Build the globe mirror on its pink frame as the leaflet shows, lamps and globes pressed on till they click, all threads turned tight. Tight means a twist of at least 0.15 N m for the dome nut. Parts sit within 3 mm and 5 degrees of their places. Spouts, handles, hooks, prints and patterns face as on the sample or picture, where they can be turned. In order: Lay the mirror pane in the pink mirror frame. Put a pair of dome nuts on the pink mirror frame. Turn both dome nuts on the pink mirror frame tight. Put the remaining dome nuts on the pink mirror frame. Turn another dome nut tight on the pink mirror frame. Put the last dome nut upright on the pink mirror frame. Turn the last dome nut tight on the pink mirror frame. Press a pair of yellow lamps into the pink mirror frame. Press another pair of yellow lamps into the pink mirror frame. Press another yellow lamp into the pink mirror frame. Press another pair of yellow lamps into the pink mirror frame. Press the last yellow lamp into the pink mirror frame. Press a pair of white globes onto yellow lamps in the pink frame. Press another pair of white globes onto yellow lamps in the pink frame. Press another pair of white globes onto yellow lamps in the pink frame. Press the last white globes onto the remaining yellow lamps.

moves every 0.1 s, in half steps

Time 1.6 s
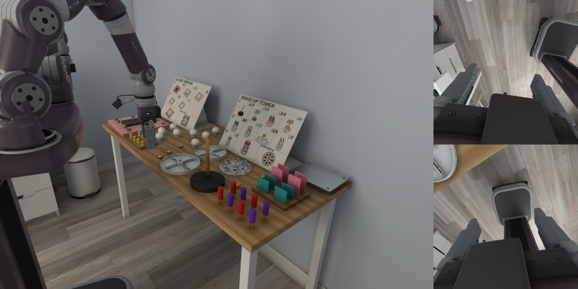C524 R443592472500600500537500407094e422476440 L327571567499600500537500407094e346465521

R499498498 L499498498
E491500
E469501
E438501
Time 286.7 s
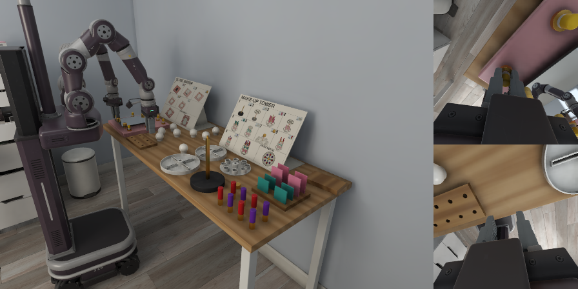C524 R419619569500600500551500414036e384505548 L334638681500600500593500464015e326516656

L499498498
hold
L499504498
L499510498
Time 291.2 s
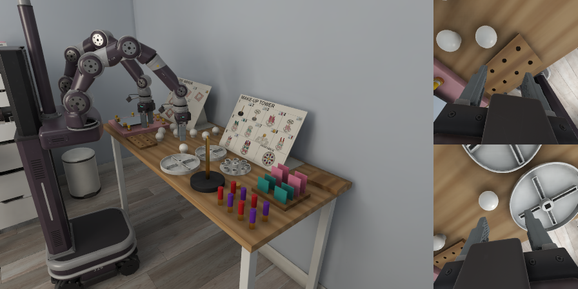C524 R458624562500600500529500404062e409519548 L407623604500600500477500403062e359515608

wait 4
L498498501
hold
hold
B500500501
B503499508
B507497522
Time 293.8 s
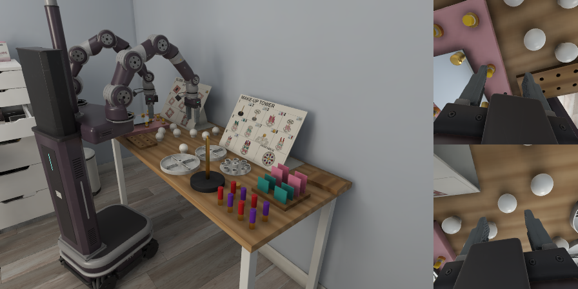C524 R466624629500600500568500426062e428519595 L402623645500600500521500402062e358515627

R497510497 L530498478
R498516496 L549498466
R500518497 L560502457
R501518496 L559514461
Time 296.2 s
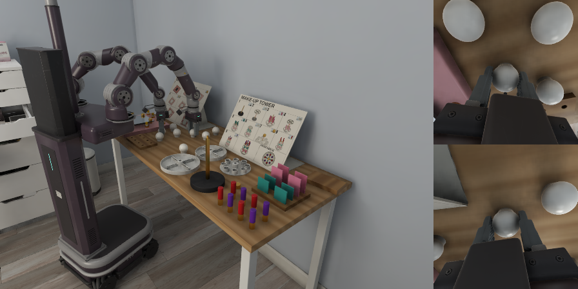C524 R467644628499600500568500426044e435531600 L418644635500600500521500402043e374533624

R499496499501500499490 L497498500500500500490
R497498500500500500490 L497498500500500500490
hold
hold
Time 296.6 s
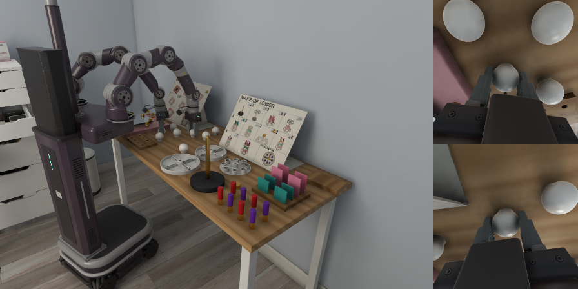C524 R466644628500600500568500426043e435531600 L418644635500600500521500402043e374533624

hold
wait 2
R499480499 L499476499
R499460499 L497448500
R497438500 L495420503
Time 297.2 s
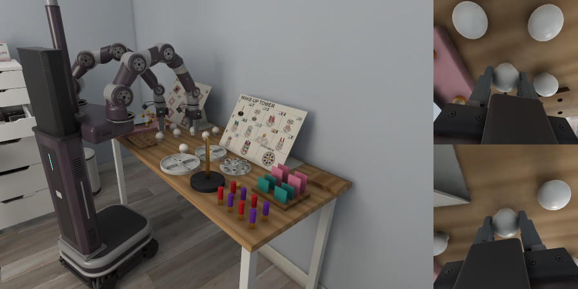C524 R467639628500600500568500426043e434528599 L418637635500600500521500402043e372530624

R494424500 L489406506
R488416508 L474404523500494500500
R475418516500498500500 L457416542500486500500
R459430528500490500500 L440442562500476500500
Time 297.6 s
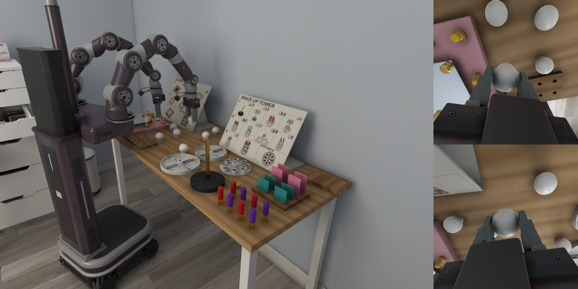C524 R463622631500600500569500427043e427519595 L412619641501600500528500404043e362517624

R444446539499480501500 L429470573499468501500
R432468546499474501500 L424488579499466501500
R428484551500474500500 L423496581501468501500
R424494553500476500500 L421500580501468501500
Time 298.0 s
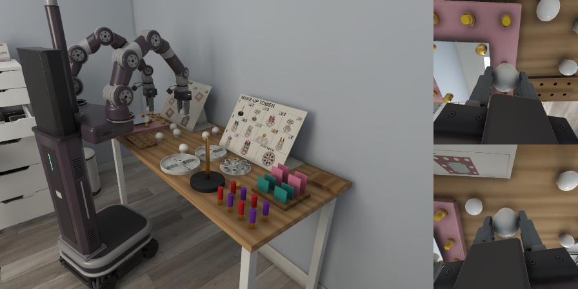C524 R452617639500600499579499439043e419514598 L398616655501600499547499412043e352512632

R424498553501476501500 L420500581501468501500
R425498554501476501500 L420500581501468501500
R425498554501476501500 L421500580501468501500
R424500553500476500500 L421500580501468501500
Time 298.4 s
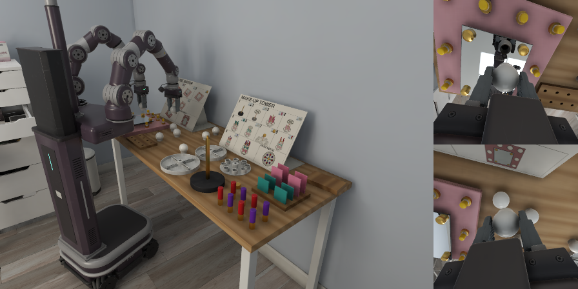C524 R434616652500600500589499455043e411515603 L380617674501600499568499427043e344510639

R425500551500476500500 L423500581501468501500
R427500552501476501500 L421500582501468501500
R429500549501476501500 L424500579501470501500
R439504542501480501500 L428502572501472501500
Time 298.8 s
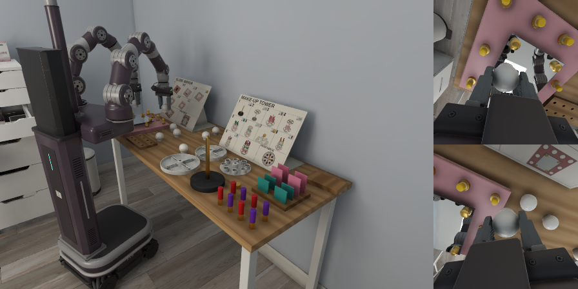C524 R419617663501600499596499471043e404517609 L364617691501600499582499444043e337511648

R454512531501484501500 L438506560500474503500
R473520519501490501500 L461516540501484501500
R488522508 L481528518501494501500
R497516500 L493520505501498501500
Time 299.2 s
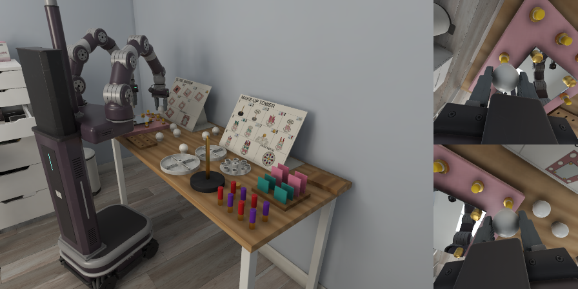C524 R414621667500600500597500477043e401520613 L357621698501600499588499452043e334514654

hold
hold
hold
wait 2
L503498497
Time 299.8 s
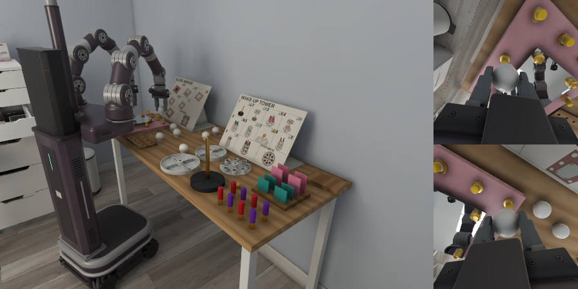C524 R414621667500600500597500477043e401521614 L357621698500600500588499452043e334514654

R501498496 L503498497
hold
hold
hold
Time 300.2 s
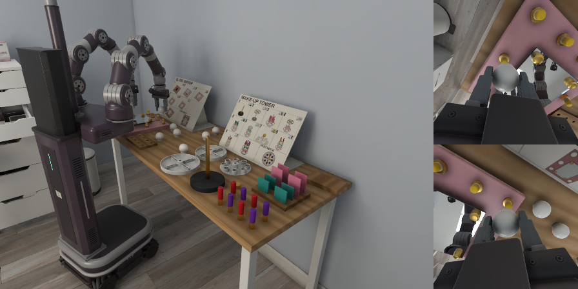C524 R414621667500600500597500477043e401521613 L357621698500600500588499452043e334514654

R504516496 L499516499
R508534494 L497534500
R510548495 L497550500
R505552497 L497552500
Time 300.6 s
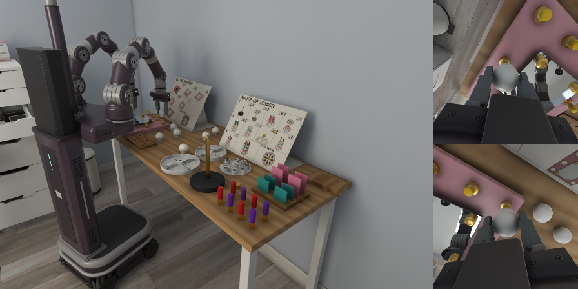C524 R416628666500600500597500477043e402524616 L357628698500600499588499452043e336518657

R503544497 L499544499
R500530497 L498530496
R500520497 L498520496
R500516497 L500514497
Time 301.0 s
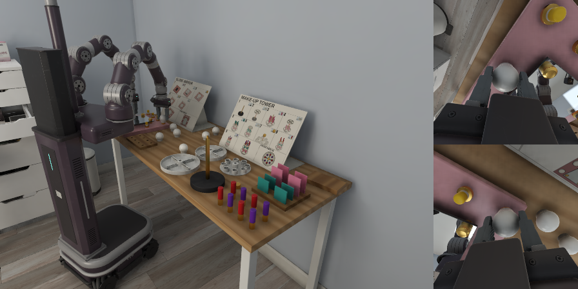C524 R416635666500600500597500477043e403528618 L356636698500600499588499452043e337522660

L501508499
hold
hold
hold
L500502500
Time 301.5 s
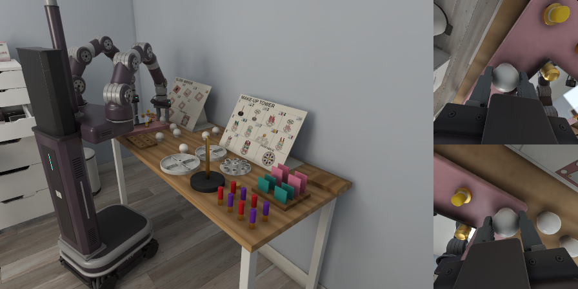C524 R416636666500600500597500477043e403529619 L357637698500600499588499452043e337523661

L500506500
L500510497
L501514499
R500500500 L501518499
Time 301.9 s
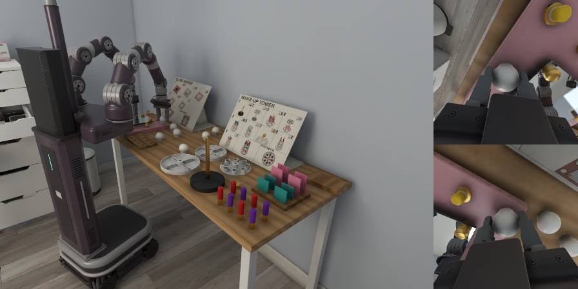C524 R416636666500600500597500477043e403529619 L356637698500600500588500452043e338524661

L501520499
L500522500
hold
L500522500500500500500
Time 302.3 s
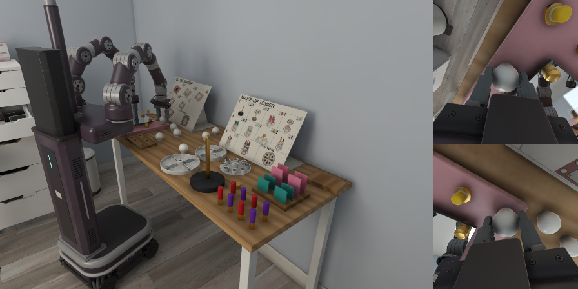C524 R416636666500600500597500477043e403529619 L356638698500600500588500452043e338524662

hold
hold
R500502500
R500506500
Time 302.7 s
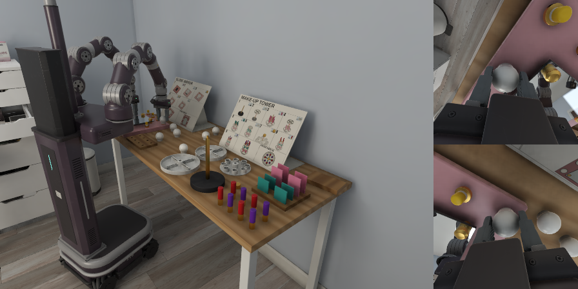C524 R416637666500600500597500477043e403530619 L356638698500600500588500453043e338524661

R500512500
R500514500
R500514500
R500518500
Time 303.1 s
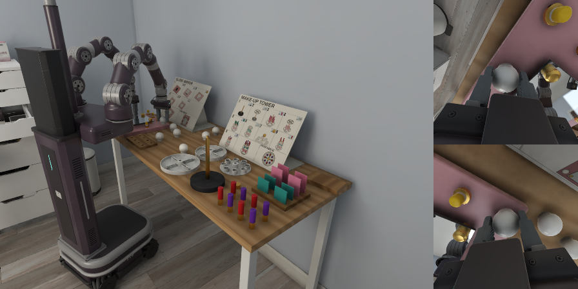C524 R416638666500600501597500477043e403530619 L356638698500600500588500453043e338524662

R500522500
R500524500
R500526500
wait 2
L501522499
L501524499
hold
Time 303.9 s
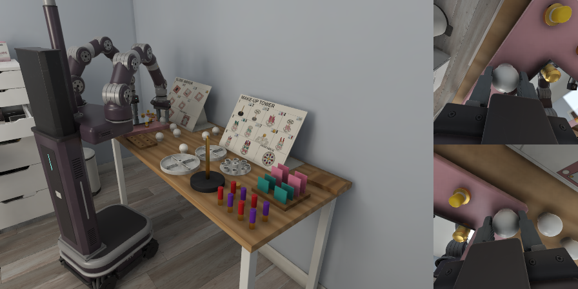C524 R416638666501600501597500477043e403531620 L356638698501600501588500453043e338524662

L501526499
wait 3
L501526499
hold
hold
R500512500 L501514499
R500498500 L501500499
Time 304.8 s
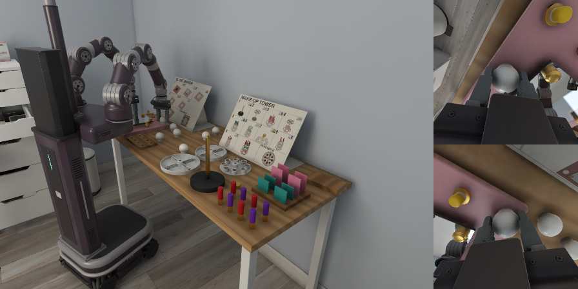C524 R416638666500600500597500477043e403531619 L356638698500600501588500453043e338525661

R500480500 L501482499
R499456499 L500458497
R495428493 L495430493
R487414488 L488416487
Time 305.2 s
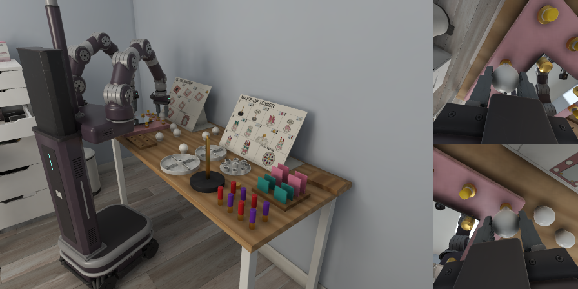C524 R415628666500600500597500477043e402525616 L356628698501600500588500452043e336519658

R466422475500492500500 L472422475500496500500
R447438461499486501500 L451436462499490501500
R430464449499482501500 L433462449499486501500
R423486445499480501500 L426484442499484501500
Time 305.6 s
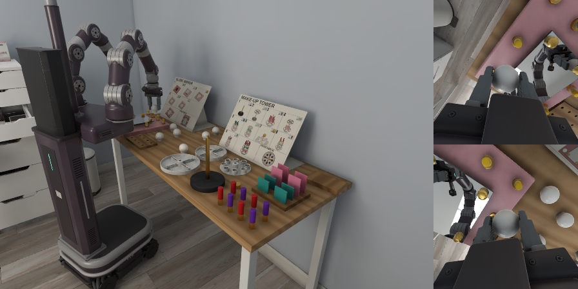C524 R404617657500600500599500487043e396514607 L345617689501600500591500459043e328508647

R428500449500482500500 L432500444499484501500
R439508457500486500500 L445508454499488501500
R463520472499490501500 L466520472499492501500
R484526488 L485526487
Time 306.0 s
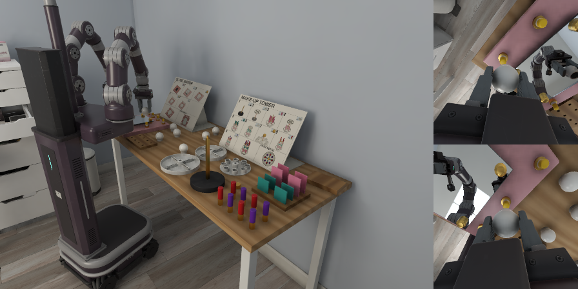C524 R393619650500600500600500496043e390511602 L336619681501600500594499466043e322505642

R496520496 L495522493
hold
hold
hold
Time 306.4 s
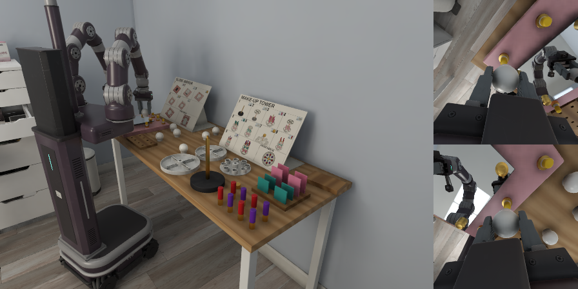C524 R393621650500600500600500496043e390512603 L335621681500600500594500466043e322506644

hold
R503518497 L497516500
R504536498 L494534500
R504550498 L496546499
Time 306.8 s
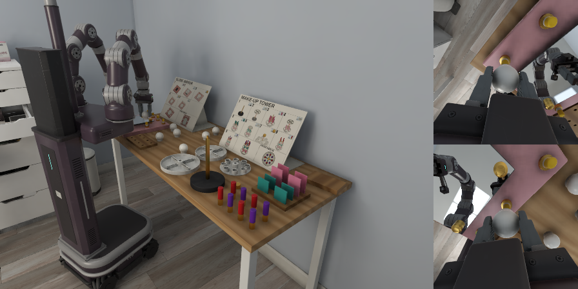C524 R393626650500600500600500496043e390514605 L335626681500600499594500466043e323508646

R503552497 L497550497
R501544496 L497542497
R501530499 L499528499
R500522497 L500518497
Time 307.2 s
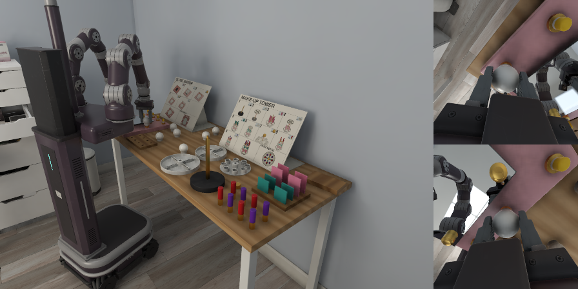C524 R393634650500600500600500496043e391519610 L334634681500600500594499466043e325513652

R500516497 L501516496
L501510499
R500504500
hold
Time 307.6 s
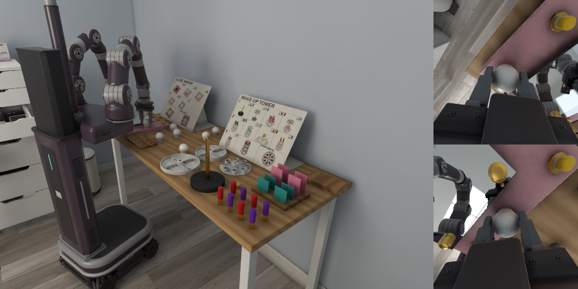C524 R393637650500600500600500496043e391521611 L334635681500600500594500466043e325515653

hold
L501498501
L501494501
L501492501
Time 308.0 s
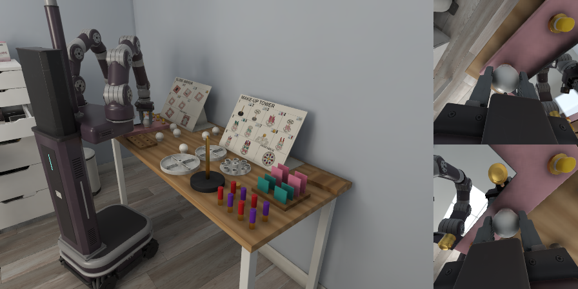C524 R393637650500600500600500496043e391521611 L334635681500600500594500466043e325515653

L500494500
L500502500
R500498497 L500508500
hold
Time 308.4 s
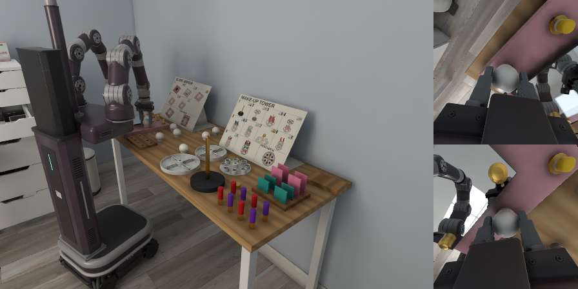C524 R393637650500600500600500496043e391521611 L335636682501600500594499466043e325515654

L500502497
hold
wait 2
L500504497
L500510497
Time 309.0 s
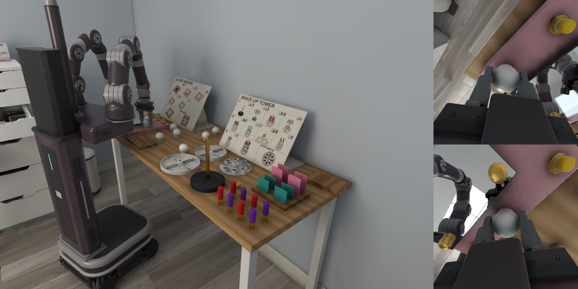C524 R393637650500600500600500496043e391521611 L335637682500600500594499466043e325515654

L499514499
L499510499
L499512499
L500516500
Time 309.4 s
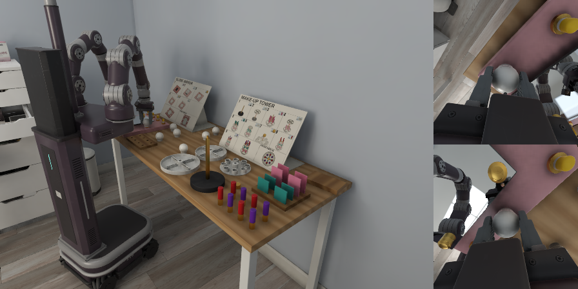C524 R393636650500600500600500496043e391521611 L335638681500600500594500466043e326517655

L500516500
L499518501
hold
hold
R500502500
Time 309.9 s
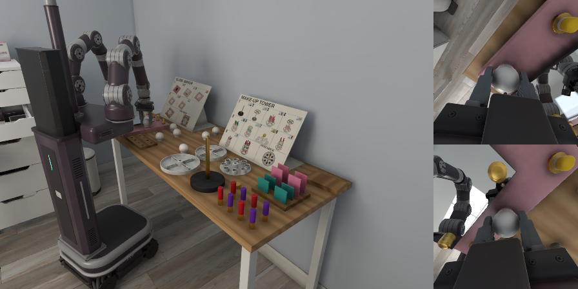C524 R393636650500600500600500496043e391521611 L335638681500600500594499466043e326517655

R500508500
R500512500
R500514500
R500514500
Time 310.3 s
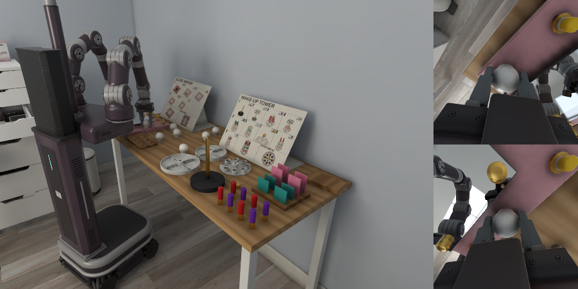C524 R394638650500600500600500496043e391522612 L335638681501600500594499466043e326517655

R499518499
R500520500
R500522500
hold
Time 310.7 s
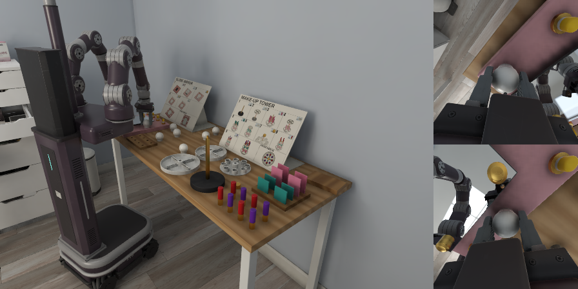C524 R393638650500600501600500496043e391522612 L335638681501600500594499466043e326517655

hold
R500512500 L500506503
R499502499 L500496503500500500510
R499498499 L500494503500500500509
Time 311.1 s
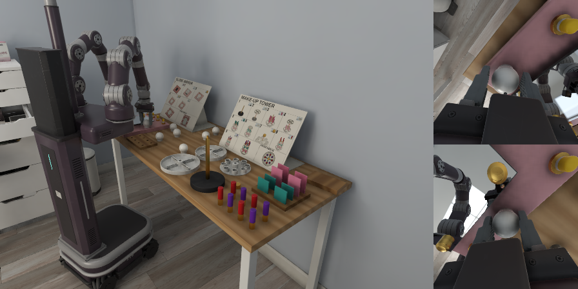C524 R393638650500600500600500496043e391522612 L335638682501600500594499466053e326517655

hold
hold
hold
hold
R501496499 L500496497
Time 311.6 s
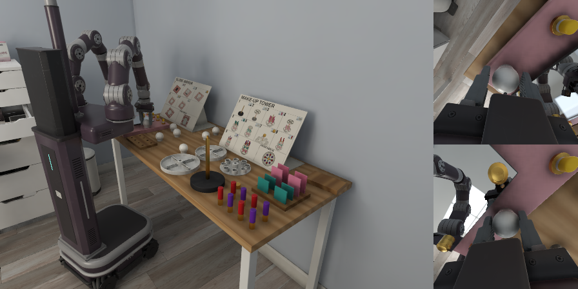C524 R393638650500600500600500496043e391522612 L335637682501600500594499466052e325516654

R501476499 L500492497
R501452499 L500486497
R503428508 L500480497
R507414522 L500474497
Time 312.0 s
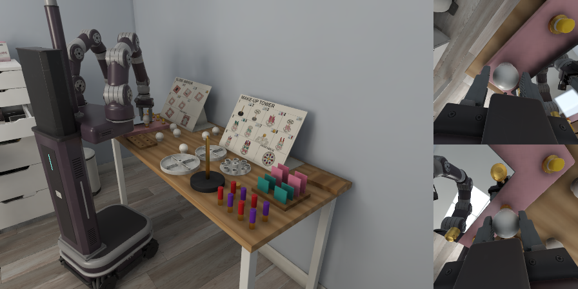C524 R394629651500600500600500496043e391516608 L334635682501600500594499466052e325514653

R516422549499504499500 L500470500
R523442574499506499500 L501468499
R527468593500508500500 L501470499
R528488600501508501500 L500472497
